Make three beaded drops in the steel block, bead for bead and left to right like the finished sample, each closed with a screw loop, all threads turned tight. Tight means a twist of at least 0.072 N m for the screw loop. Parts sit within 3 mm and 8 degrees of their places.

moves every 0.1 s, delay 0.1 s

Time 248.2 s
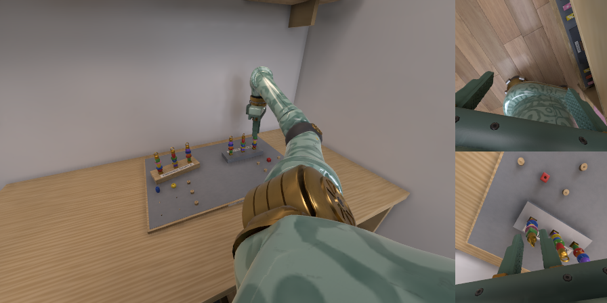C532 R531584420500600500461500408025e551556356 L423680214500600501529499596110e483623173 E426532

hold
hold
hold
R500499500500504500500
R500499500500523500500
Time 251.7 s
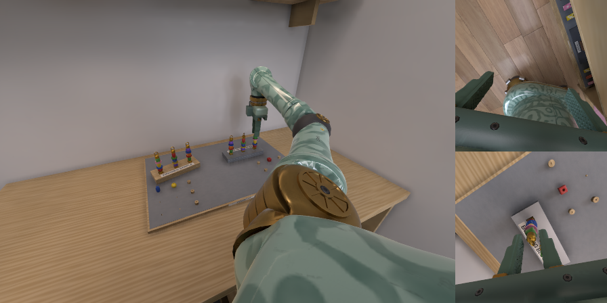C532 R531584420500600500507500400025e555549355 L423679214500600501529499596110e484623174 E426532

hold
hold
R500499500500478500500
R501499500500456500500
R501500500500450500500
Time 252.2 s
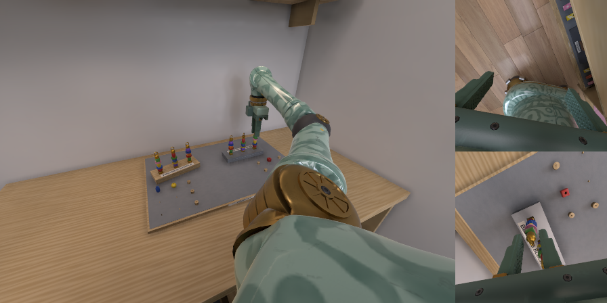C532 R531584420500600500547500412025e554550355 L423679214500600501529499596110e484623174 E426532

R500500500500450500500
R500499500500449500500
R501499500500449500500
R501500499500449500500
R500500499501449500500
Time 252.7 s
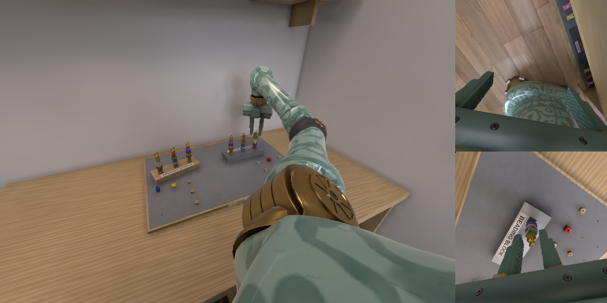C532 R531584420500600500598500480025e553553356 L423679214500600501529499596110e484623174 E426532

R500499500501449499500
R500499500500450499500e499499500
R500500500500450500500
R501500499500449500500e501499500
R501500500500449499500
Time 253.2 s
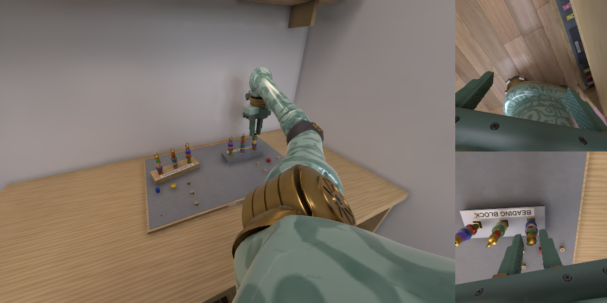C532 R530585420500600500572500570025e552555356 L423680214500600500529500596110e483623173 E426532

R500499500500449499500e500500499
R500499500500449500500
R500499499500450500500e500499501
R500499500500450500500
R500500500500449499500e500499500
